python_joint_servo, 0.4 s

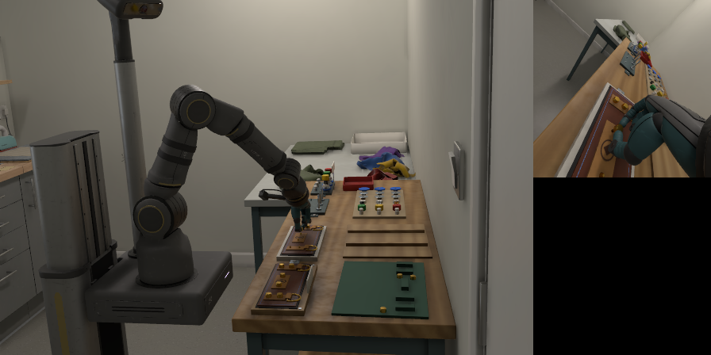R joints 4 15 40 123 43 22 -80, 352 287 30, 0 0 -100, 25 97 0, 3, tips 15 27 90, 15 49 92, 5 37 57. Torso joints 526. Base. Camera 585 -1309 546, -19 96 -22, 98 19 -6
arm.servo_j([0.076, 0.269, 0.697, 2.154, 0.748, 0.379, -1.400])
arm.gripper.move(0.003)
arm.move_thumb(0.015, 0.027, 0.090)
arm.move_index(0.015, 0.049, 0.092)
arm.move_middle(0.005, 0.037, 0.057)
torso.move(0.526)
base.move(0.000, 0.000, 0.000)

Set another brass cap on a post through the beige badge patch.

arm.servo_j([0.080, 0.291, 0.703, 2.159, 0.755, 0.358, -1.421])
arm.gripper.move(0.000)
arm.move_thumb(0.015, 0.030, 0.090)
arm.move_index(0.015, 0.046, 0.091)
